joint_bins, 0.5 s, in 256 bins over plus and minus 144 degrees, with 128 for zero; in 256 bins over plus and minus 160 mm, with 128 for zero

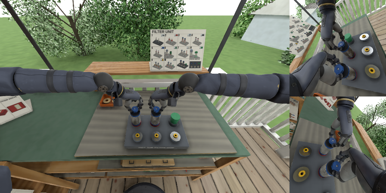R joints 106 41 -106 116 88 -45 18, 475 -41 1017, 0 0 -100, 50 86 0, 25, tips 14 26 124, 25 67 125, 5 66 125, -10 40 58, -21 40 53. L joints 112 46 -112 119 90 -41 17, 469 77 1016, 0 0 -100, -53 85 0, 25, tips 13 -28 124, 24 -69 125, 4 -68 125, -10 -40 58, -21 -41 53. Torso joints 691. Base. Head 3 42. Camera 134 5 1410, 74 4 -67, 5 -100 0

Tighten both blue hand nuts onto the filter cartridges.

132 119 126 134 108 106 186 28 127 125 130 128 130 129 128 130 130 128 129 126 128 128 127 109 124 151 112 150 104 72 28 128 128 127 128 128 128 128 128 128 127 127 127 127 127 126 127 128 128 128 128 128
